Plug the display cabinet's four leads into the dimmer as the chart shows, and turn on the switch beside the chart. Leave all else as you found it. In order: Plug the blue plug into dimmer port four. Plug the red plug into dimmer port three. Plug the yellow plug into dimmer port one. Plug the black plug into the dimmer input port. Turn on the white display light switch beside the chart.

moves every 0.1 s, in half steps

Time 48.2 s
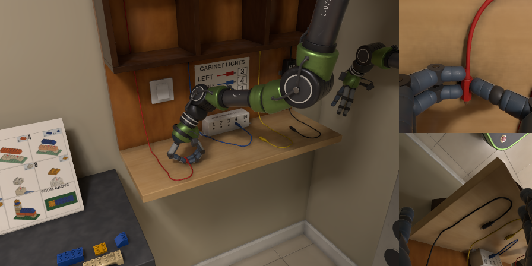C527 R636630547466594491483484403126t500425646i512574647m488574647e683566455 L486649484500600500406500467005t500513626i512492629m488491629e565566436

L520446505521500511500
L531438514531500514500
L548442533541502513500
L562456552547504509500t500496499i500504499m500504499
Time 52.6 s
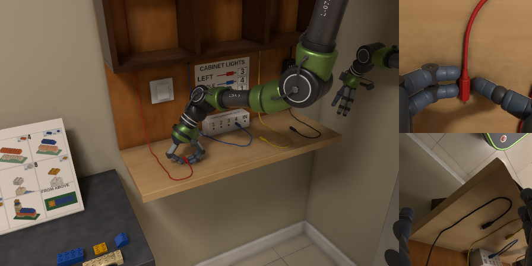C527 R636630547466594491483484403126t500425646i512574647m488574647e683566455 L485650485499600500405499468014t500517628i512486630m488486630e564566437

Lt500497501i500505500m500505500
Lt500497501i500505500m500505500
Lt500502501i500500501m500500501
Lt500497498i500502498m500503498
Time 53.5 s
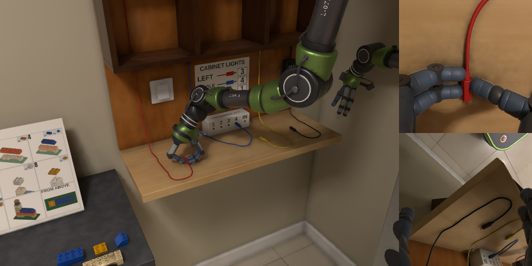C527 R636630547466594491483484403126t500425646i512574647m488574647e683566455 L486650485499600500405499468005t500513627i512491629m488491629e564566437

L504494496
L504480498
L506468498504500502500
L508456501510500505500
L520446505521500509500
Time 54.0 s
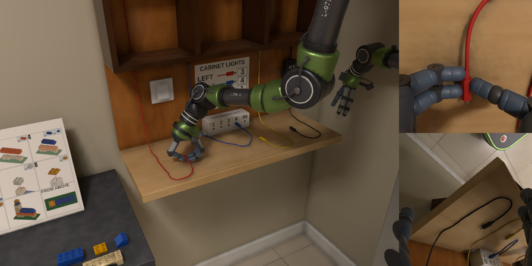C527 R636630547466594491483484403126t500425646i512574647m488574647e683566455 L486647485499600501405499468005t500513627i512491630m488490630e566567435

L533438512531500512500
L548442531541502513500
L562456552547502511500
L575472571551504507500
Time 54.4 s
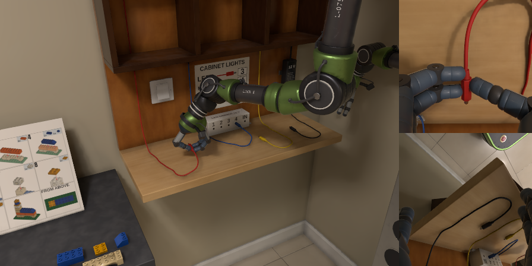C527 R636630547466594491483484403126t500425646i512574647m488574647e683566455 L492639489493598519405499469005t500513627i512491630m488490630e575567427

L584482585550504505500
L590490592550506503500
L594492594546506499500
L597496596525506488500
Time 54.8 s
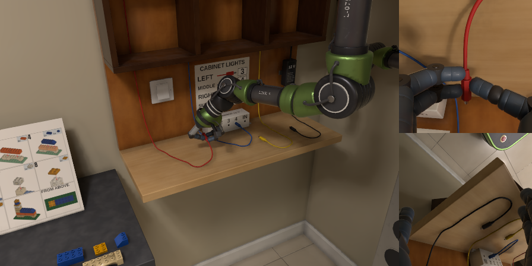C527 R636630547466594491483484403126t500425646i512574647m488574647e683566455 L505637503491590543404505471005t500513627i512491630m488490630e581567420

L599500598501504478500
L599502600482506469500
L599506600470506464500
L595508594467506462500
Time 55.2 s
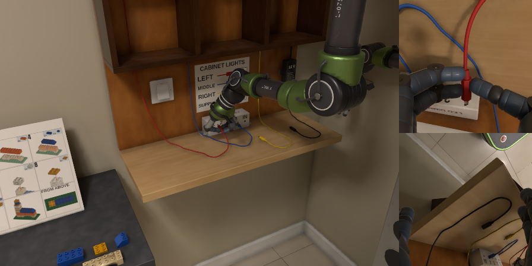C527 R636630547466594491483484403126t500425646i512574647m488574647e683566455 L520637518504591541405516473005t500513627i512491630m488490630e576567426

L584510585466506464500
L563518566464504468500
L539528547464502474500
L520532529467502480500
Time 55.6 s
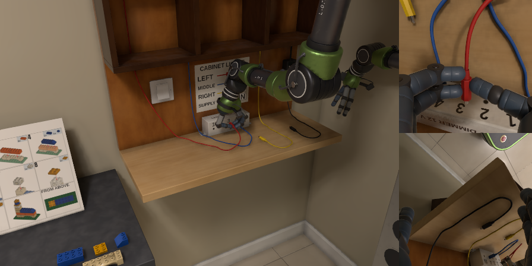C527 R636630547466594491483484403126t500425646i512574647m488574647e683566455 L531640530520595524408527471005t500513627i512491630m488490630e569566443

L507530518471500484500
L501520508
hold
L500504498496500498500
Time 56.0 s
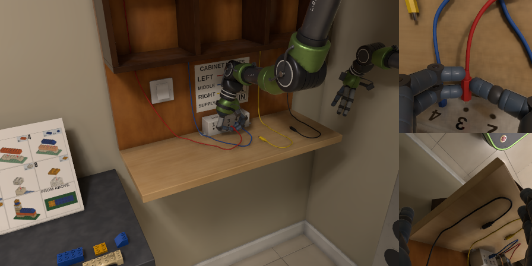C527 R636630547466594491483484403126t500425646i512574647m488574647e683566455 L532644532526596513410529468005t500513627i512491630m488490630e565563453

hold
hold
hold
L500498500
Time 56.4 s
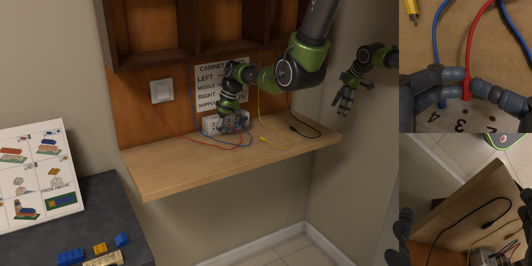C527 R636630547466594491483484403126t500425646i512574647m488574647e683566455 L532644531527596512410529468005t500513627i512491630m488490630e564563454

hold
hold
L498498502
L497496508
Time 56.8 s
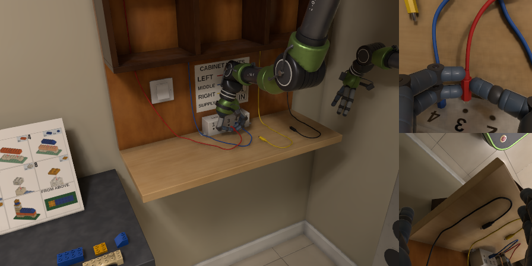C527 R636630547466594491483484403126t500425646i512574647m488574647e683566455 L532644532527596511410529468005t500513627i512491630m488490630e564563454

L495496514500502500500
L491496521
L489496523
L488496527500500500500
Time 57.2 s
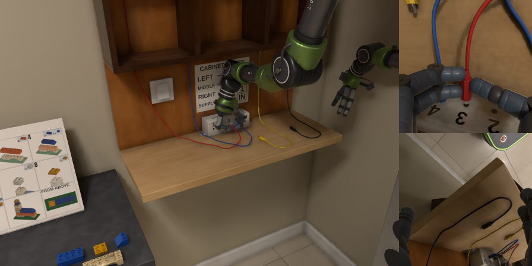C527 R636630547466594491483484403126t500425646i512574647m488574647e683566455 L531644534527596511410529468005t500513627i512491630m488490630e563562457

L488494527
L488494527
L488494525
hold
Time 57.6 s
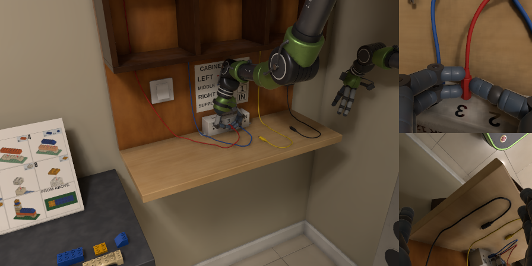C527 R636630547466594491483484403126t500425646i512574647m488574647e683566455 L529644537527596511410529468005t500512627i512491630m488490630e562560460

L495498512
L498496506
L500498500
L502498496
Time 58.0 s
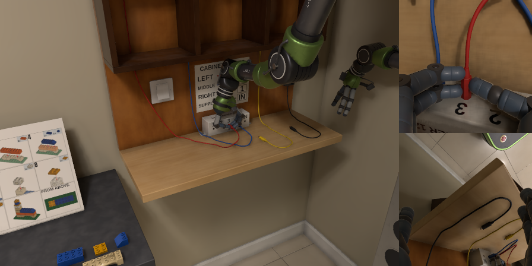C527 R636630547466594491483484403126t500425646i512574647m488574647e683566455 L529644537527596511410529468004t500512627i512491630m488490630e562560460

L504498494
hold
hold
hold
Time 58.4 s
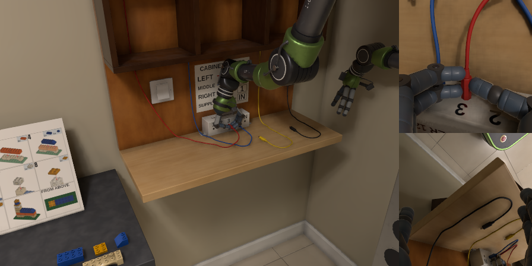C527 R636630547466594491483484403126t500425646i512574647m488574647e683566455 L529644537527596511410529468004t500512627i512491630m488490630e562561459

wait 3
Lt500496497i500503497m500504497
Lt500503501i500495500m500496500
Lt500507502i500491500m500492500
Lt500507502i500490500m500491500
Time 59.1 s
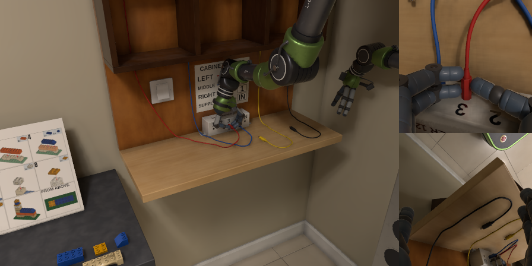C527 R636630547466594491483484403126t500425646i512574647m488574647e683566455 L529644537527596511410529468010t500515628i512488630m488488630e562561459

Lt500506502i500493501
Lt500502501i500497501m500497501
hold
L500496498502500502500
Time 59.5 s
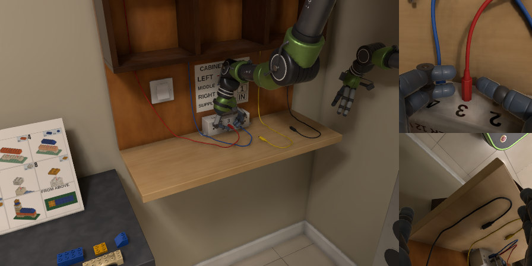C527 R636630547466594491483484403126t500425646i512574647m488574647e683566455 L530644536527596511410529468021t500520630i512481631m488481631e562561459

L500490494507498508500
L501480488511496515500
L501470480518494525500
L504464474524492530500
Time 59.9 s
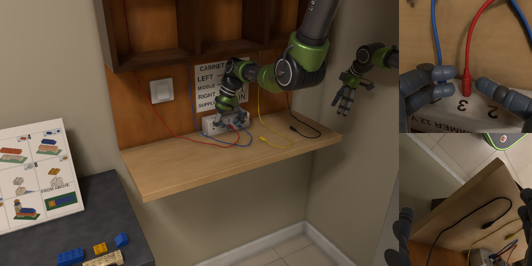C527 R636630547466594491483484403126t500425646i512574647m488574647e683566455 L529641535519597517408523468021t500520630i512481631m488481631e565563454

L512466471528490532500
L522470472532488532500
L530476472534486530500
L538482473536486530500
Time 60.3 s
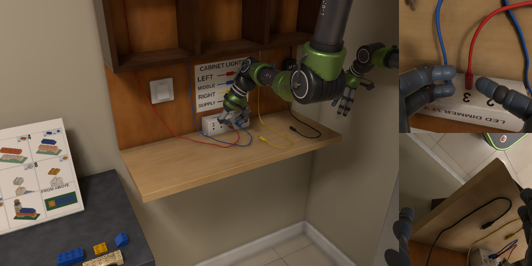C527 R636630547466594491483484403126t500425646i512574647m488574647e683566455 L531637532503595531407514465021t500520630i512481631m488481631e571566439

L544486473538484528500
L546488473538484528500
L546490473540484527500
L548492473538484526500
